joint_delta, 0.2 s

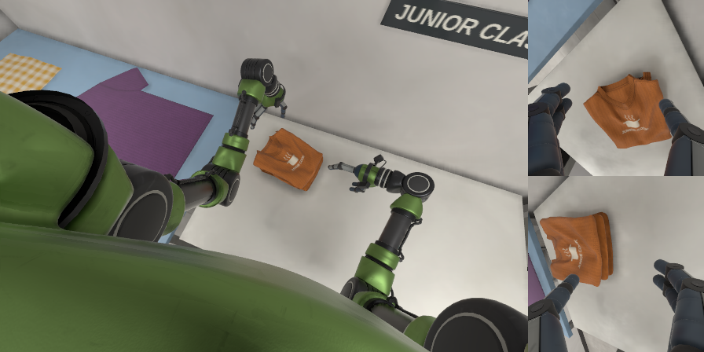R joints 10 -1 104 69 -92 97, 499 -123 147, 18 46 -87, -11 -87 -48, 104, tips 0 -61 146, 12 60 147, -12 60 147. L joints 3 21 94 22 -92 141, 607 218 190, -11 10 -99, 73 -66 -14, 123, tips 0 70 145, 12 -70 146, -12 -70 147. Torso joints 701. Base. Camera 89 23 883, 38 15 -91, 38 -93 0

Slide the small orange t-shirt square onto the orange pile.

R536492534506456513508t500496500i500504500m500504500 L547470557552456443503t500501500i500499500m500499500 B500500500
